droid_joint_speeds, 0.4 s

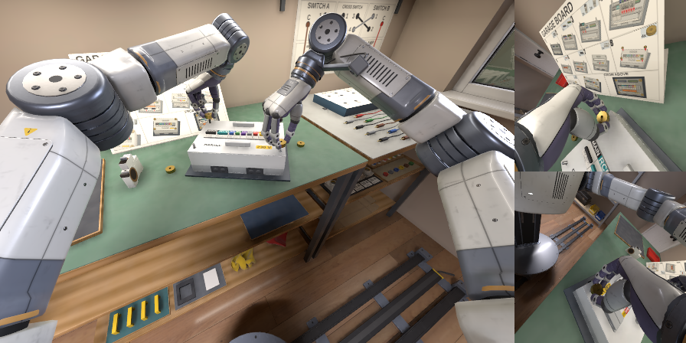R joints 98 29 -70 78 127 -97 -58, 509 -76 111, 0 0 -100, -48 88 0, 18, tips 15 28 125, 25 60 126, 6 61 125, -10 43 56, -22 41 51. L joints 112 5 -99 47 74 -110 101, 686 136 111, 0 0 -100, -35 -94 0, 18, tips 15 -30 124, 23 -63 126, 7 -63 125, -10 -43 56, -22 -41 51. Torso joints 469. Base. Head -2 41. Camera 134 -3 338, 75 -3 -66, -4 -100 0

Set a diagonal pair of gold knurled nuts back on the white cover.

[-0.04, 0.01, 0.00, 0.02, -0.02, 0.02, -0.01, 0.97, 0.000, 0.000, 0.000, 0.000, 0.000, 0.000, 0.000, 0.000, 0.000, 0.000, 0.000, 0.000, 0.000, 0.000, 0.000, -0.03, 0.02, 0.00, 0.05, -0.01, 0.01, 0.04, 0.96, 0.000, 0.000, 0.000, 0.000, 0.000, 0.000, 0.000, 0.000, 0.000, 0.000, 0.000, 0.000, 0.000, 0.000, 0.000, 0.000, 0.000, 0.000, 0.000, 0.00, 0.00]
